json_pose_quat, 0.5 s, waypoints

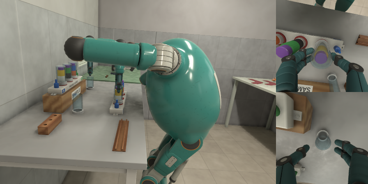R 644 -230 129, 0 0 -100, 49 -87 0, 66, tips 0 -42 146, 12 41 147, -12 41 147. L 303 54 119, 0 0 -100, -37 93 0, 42, tips 0 30 145, 12 -29 146, -12 -30 146. Base. Camera -35 958 386, 23 -93 -28, -96 -26 7
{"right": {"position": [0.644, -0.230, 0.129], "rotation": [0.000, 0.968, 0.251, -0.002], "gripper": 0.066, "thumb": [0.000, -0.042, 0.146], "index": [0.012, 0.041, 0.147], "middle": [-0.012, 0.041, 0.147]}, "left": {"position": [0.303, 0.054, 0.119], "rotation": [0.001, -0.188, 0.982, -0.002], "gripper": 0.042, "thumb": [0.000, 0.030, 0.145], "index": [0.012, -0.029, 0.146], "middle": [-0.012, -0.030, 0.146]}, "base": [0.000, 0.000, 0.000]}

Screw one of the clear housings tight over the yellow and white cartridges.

{"right": {"position": [0.644, -0.230, 0.130], "gripper": 0.067, "index": [0.012, 0.042, 0.147]}, "left": {"position": [0.304, 0.054, 0.119], "rotation": [0.001, -0.095, 0.995, -0.002], "gripper": 0.028, "thumb": [0.000, 0.014, 0.141], "index": [0.012, -0.016, 0.144], "middle": [-0.012, -0.017, 0.144]}}
